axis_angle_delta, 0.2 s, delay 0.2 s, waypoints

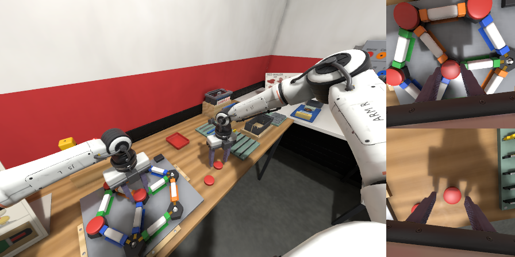R 495 -346 39, 0 0 -100, -7 -100 0, 71. L 483 32 59, 0 0 -100, 28 -96 0, 47. Base. Head -26 34. Camera 149 -38 545, 74 -36 -56, -43 -90 0

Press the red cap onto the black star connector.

right position: 0.0 0.0 0.0; rotation: -0.69 -0.65 0.33 0.5
left position: 0.0 0.0 0.1; rotation: -0.50 -0.87 -0.01 0.4; gripper: 5.7
base: 0.0 0.0 0.0
